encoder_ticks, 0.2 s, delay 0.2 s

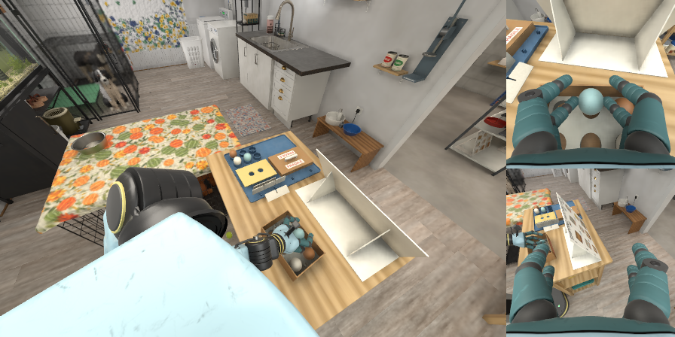R joints 12 41 22 113 -87 90 -128, 476 -287 391, 47 73 -49, 84 -55 -2, 112, tips 19 -66 131, 19 66 131, -19 66 131, -19 -66 131. L joints -40 11 -22 126 -38 -33 127, 376 135 103, 84 -7 -53, -8 -100 0, 50, tips 18 33 131, 19 -33 131, -19 -26 131, -19 27 131. Torso joints 850. Base. Head 52 49. Camera 100 60 707, 41 52 -75, 78 -62 0
2181,2513,2302,3329,1057,3073,597,112,19,-66,131,19,66,131,-19,66,131,-19,-66,131,1591,2169,1798,3483,1619,1674,3498,50,18,33,131,19,-33,131,-19,-26,131,-19,27,131,850,0,0,2048,2634,2603

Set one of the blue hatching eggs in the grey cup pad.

2181,2513,2302,3329,1057,3073,597,112,19,-66,131,19,66,131,-19,66,131,-19,-66,131,1600,2132,1819,3396,1582,1746,3525,50,18,33,131,19,-33,132,-19,-17,129,-19,18,129,850,0,0,2048,2634,2603
